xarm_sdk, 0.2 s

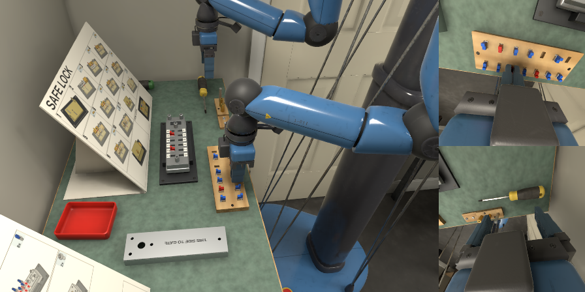R 329 -326 114, 0 0 -100, 0 -100 0, 94. L 300 85 35, 0 0 -100, 0 -100 0, 5. Base. Camera 419 570 575, -11 -74 -67, -99 13 2
right.set_servo_cartesian([329.4, -326.0, 113.9, -180.0, 0.0, 0.0])
right.set_gripper_position(850)
left.set_servo_cartesian([299.8, 84.9, 34.6, 179.9, 0.1, 0.0])
left.set_gripper_position(47)
base.move(0.0, 0.0, 0.0)

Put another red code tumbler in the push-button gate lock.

right.set_servo_cartesian([329.4, -326.0, 114.0, -180.0, 0.0, 0.0])
left.set_servo_cartesian([300.5, 84.1, 58.4, 179.8, 0.0, 0.0])
left.set_gripper_position(2)
base.move(0.1, 0.0, 0.0)
